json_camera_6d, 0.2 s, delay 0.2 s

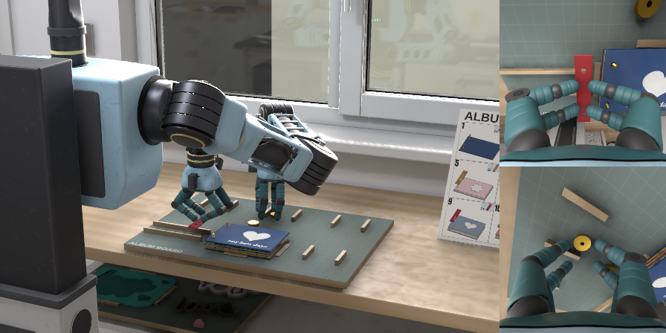R 43 101 1919, -7 95 30, 10 30 -95, 33, tips 19 -24 131, 19 25 132, -19 24 131, -19 -24 132. L -101 122 1808, 1 95 30, 91 12 -40, 9, tips 19 14 110, 19 -12 109, -19 -11 108, -19 12 107. Base. Camera 1513, -1 -95 -30
{"right": {"position": [0.043, 0.101, 1.919], "rotation": [0.992, 0.036, 0.117, 0.101, 0.303, -0.948], "gripper": 0.033, "thumb": [0.019, -0.024, 0.131], "index": [0.019, 0.025, 0.132], "middle": [-0.019, 0.024, 0.131], "ring": [-0.019, -0.024, 0.132]}, "left": {"position": [-0.101, 0.122, 1.808], "rotation": [0.419, -0.280, 0.864, 0.908, 0.118, -0.402], "gripper": 0.009, "thumb": [0.019, 0.014, 0.110], "index": [0.019, -0.012, 0.109], "middle": [-0.019, -0.011, 0.108], "ring": [-0.019, 0.012, 0.107]}, "base": [0.000, 0.000, 0.000]}

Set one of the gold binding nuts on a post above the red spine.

{"right": {"position": [0.043, 0.105, 1.921], "rotation": [0.993, 0.036, 0.117, 0.100, 0.304, -0.947], "gripper": 0.033, "thumb": [0.019, -0.025, 0.132], "index": [0.019, 0.024, 0.132], "middle": [-0.019, 0.024, 0.131], "ring": [-0.019, -0.023, 0.131]}, "left": {"position": [-0.064, 0.126, 1.792], "rotation": [0.426, -0.286, 0.859, 0.905, 0.115, -0.410], "gripper": 0.000, "thumb": [0.019, 0.010, 0.107], "index": [0.019, -0.008, 0.106], "middle": [-0.019, -0.008, 0.106], "ring": [-0.019, 0.012, 0.107]}, "base": [0.000, 0.000, 0.000]}
